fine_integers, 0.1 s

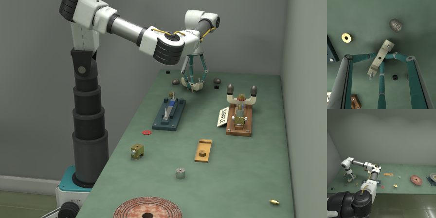R 468 34 23, -1 0 -100, 72 69 0, 22, tips 0 -21 199, 13 9 197, -13 9 198. Base. Camera 481 -2004 795, -6 91 -40, 100 7 -1
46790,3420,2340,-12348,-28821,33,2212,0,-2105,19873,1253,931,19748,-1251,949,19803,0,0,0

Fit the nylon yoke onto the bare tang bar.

46784,3374,2890,-12408,-28788,30,717,0,-459,19369,308,-292,19305,-244,-591,19303,-1,-2,-1
